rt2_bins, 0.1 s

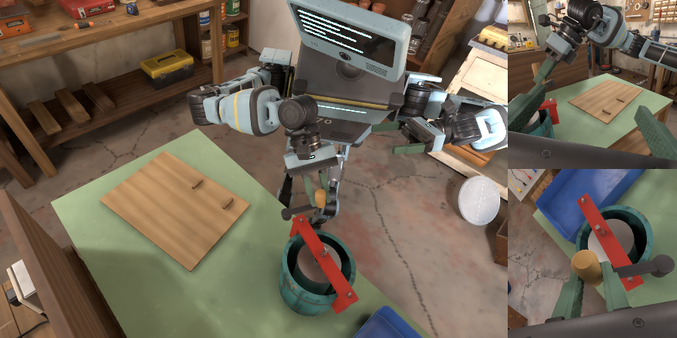R 594 -64 1145, 53 41 -74, 32 -91 -27, 23. L 396 92 1192, 29 -95 -9, -93 -26 -27, 110. Base. Camera 1028 -171 1714, -65 -8 -75, -18 98 5

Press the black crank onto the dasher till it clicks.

0 132 142 130 121 120 138 255 128 128 128 128 128 128 0 128 128 128
